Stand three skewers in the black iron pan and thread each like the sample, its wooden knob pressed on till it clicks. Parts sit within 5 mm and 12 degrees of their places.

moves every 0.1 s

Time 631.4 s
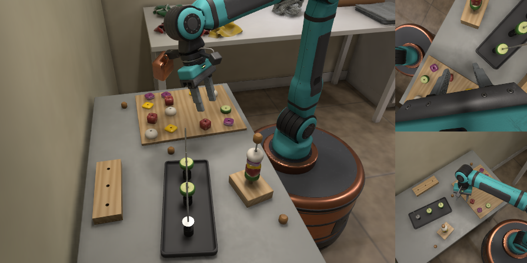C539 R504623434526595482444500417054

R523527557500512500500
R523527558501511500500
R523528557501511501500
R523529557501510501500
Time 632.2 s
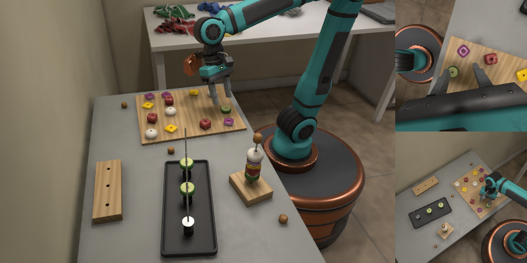C539 R519644471522595477427500432054

R511527527
R506517515
R503508507
hold
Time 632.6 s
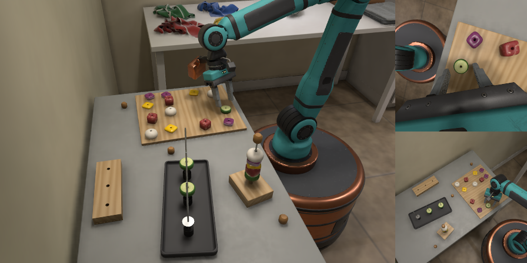C539 R521652478521595477427500432054

hold
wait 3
R500499499
hold
hold
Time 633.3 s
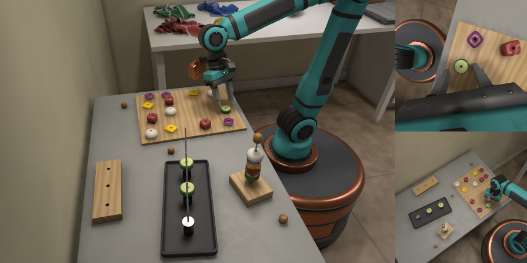C539 R521652478521595478427500432054

R501500500
hold
hold
hold
R501507500
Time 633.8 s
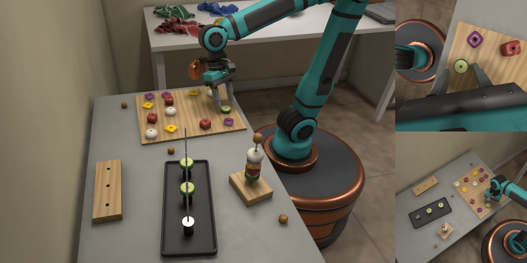C539 R521652478521595477427500432054

R501514500
R501519500
R501517500
R501511500
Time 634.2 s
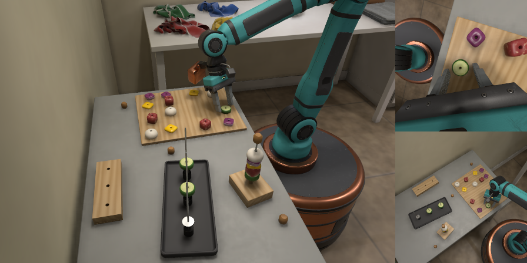C539 R521657478521595477427500432054

hold
R501501500
R501500501500500500480
hold
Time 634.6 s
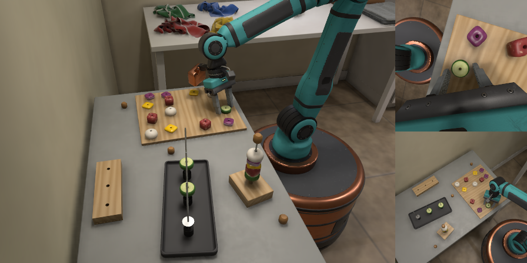C539 R522659478521595477427500432048

hold
R501499500
R501496500
R500483499500500500495
R500467497
